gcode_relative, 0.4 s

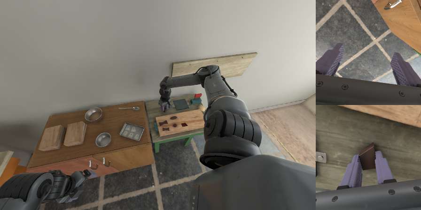R 306 -634 26, 0 0 -100, 58 81 0, 29. L 520 18 177, 3 -6 -100, -32 -95 4, 94. Base. Head -72 53. Camera 183 -71 829, 19 -58 -80, -95 -31 0

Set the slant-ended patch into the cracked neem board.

T1 G91 G1 X-0.9 Y-0.2 Z6.9 A0.0 B0.0 C0.0 S0.3
